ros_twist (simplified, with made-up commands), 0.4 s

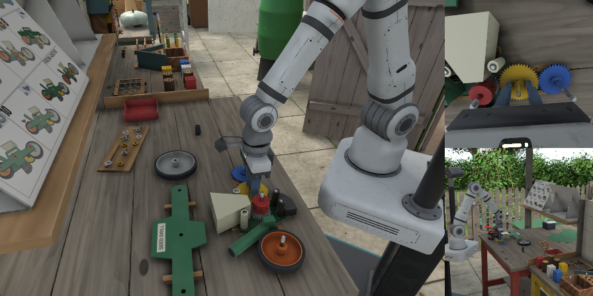R 325 314 29, 0 0 -100, 67 -74 0, 32. Base. Camera 101 865 568, 41 -71 -57, -87 -50 0

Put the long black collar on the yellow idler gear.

twist: {linear: {x: 0.018, y: -0.012, z: 0.145}, angular: {x: 0.00, y: 0.00, z: 0.00}}
gripper: {position: 0.032}
cmd_vel: {linear: {x: 0.000, y: 0.000}, angular: {z: 0.000}}
